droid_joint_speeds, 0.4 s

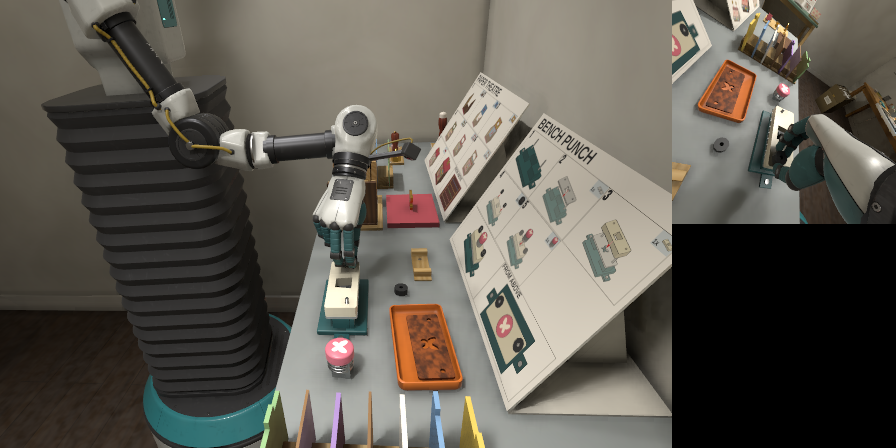R joints 22 7 70 -29 -103 104, 437 -391 70, 0 0 -100, -36 -93 0, 16, tips 14 31 124, 24 63 124, 6 61 125, -10 43 56, -22 42 51. Torso joints 451. Base. Camera 439 -999 460, -3 88 -47, 100 0 -7

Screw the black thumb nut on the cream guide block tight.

[-0.08, -0.01, 0.12, -0.05, 0.10, -0.20, 0.76, -0.002, -0.032, 0.008, 0.001, 0.015, 0.002, 0.000, 0.019, 0.005, 0.000, 0.000, 0.000, 0.000, 0.000, 0.000, 0.000, 0.000, 0.000, 0.000]
